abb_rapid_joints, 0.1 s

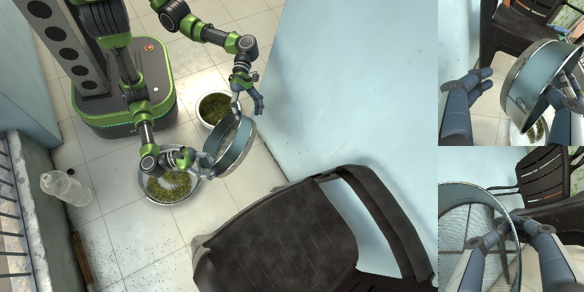R joints 86 -5 103 108 -85 8, 315 -654 447, 75 -62 22, -58 -78 -23, 0, tips 0 -6 144, 12 5 145, -12 12 147. L joints -48 53 49 74 -76 49, 484 -487 492, 12 -85 -51, -92 -29 28, 73, tips 0 52 146, 12 -38 147, -12 -38 146. Torso joints 10. Camera 230 -930 1290, 13 39 -91, 97 -23 4
T_ROB_R: MoveAbsJ [85.8,-4.8,102.6,107.9,-85.3,8.5], vmax, fine, tool0;
T_ROB_R: g_MoveTo 0.0;
T_ROB_R: Set_thumb [0.0,-5.6,144.1];
T_ROB_R: Set_index [11.5,4.8,145.4];
T_ROB_R: Set_middle [-11.5,12.2,147.1];
T_ROB_L: MoveAbsJ [-48.3,52.6,49.3,73.7,-75.7,49.4], vmax, fine, tool0;
T_ROB_L: g_MoveTo 73.4;
T_ROB_L: Set_thumb [0.0,52.4,145.8];
T_ROB_L: Set_index [11.5,-38.0,146.7];
T_ROB_L: Set_middle [-11.5,-38.2,146.2];
Set_torso [10.1];

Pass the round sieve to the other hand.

T_ROB_R: MoveAbsJ [85.8,-4.8,102.5,108.2,-85.2,8.7], vmax, fine, tool0;
T_ROB_R: Set_thumb [0.0,19.3,129.0];
T_ROB_R: Set_index [11.5,-12.2,136.4];
T_ROB_R: Set_middle [-11.5,-16.1,133.0];
T_ROB_L: MoveAbsJ [-49.2,50.5,54.2,69.9,-73.1,52.9], vmax, fine, tool0;
T_ROB_L: g_MoveTo 72.2;
T_ROB_L: Set_thumb [0.0,51.3,145.5];
T_ROB_L: Set_index [11.5,-38.3,146.5];
T_ROB_L: Set_middle [-11.5,-38.9,146.1];
